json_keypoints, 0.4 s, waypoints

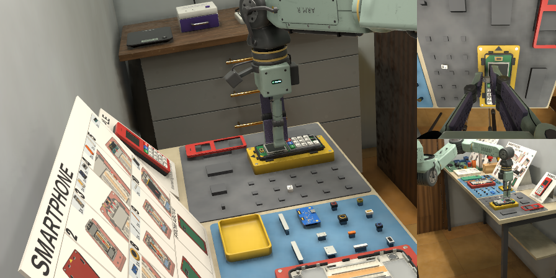R 693 -40 828, 1 1 -100, 7 -100 0, 13. Base. Camera 801 934 1259, 2 -92 -39, -99 4 -14
{"arm": {"points": [691.6, -40.8, 947.9, 691.5, -23.5, 828.0, 693.7, -56.9, 827.8]}, "base": [0.0, 0.0, 0.000]}

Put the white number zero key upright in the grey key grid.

{"arm": {"points": [628.1, -69.5, 944.5, 627.2, -53.5, 824.5, 629.2, -85.1, 824.5]}, "base": [-0.1, 0.0, 0.000]}
